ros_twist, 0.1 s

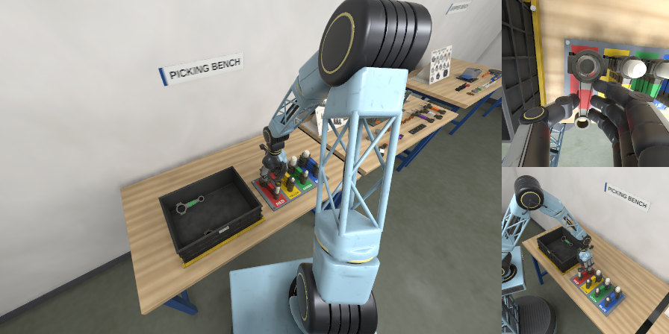R 614 -15 936, 4 -6 -100, 42 -90 7, 16, tips 0 -22 175, 30 21 177, 0 18 177, -30 15 178. Base. Camera 19 191 1669, 67 -10 -74, -15 -99 0

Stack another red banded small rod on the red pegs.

twist: {linear: {x: 0.001, y: -0.003, z: -0.069}, angular: {x: 0.00, y: 0.00, z: 0.00}}
gripper: {position: 0.002}
thumb: {thumb_x: 0.000, thumb_y: 0.000, thumb_z: 0.000}
index: {index_x: 0.000, index_y: 0.000, index_z: 0.000}
middle: {middle_x: 0.000, middle_y: 0.000, middle_z: 0.000}
ring: {ring_x: 0.000, ring_y: 0.000, ring_z: 0.000}
cmd_vel: {linear: {x: 0.000, y: 0.000}, angular: {z: 0.00}}
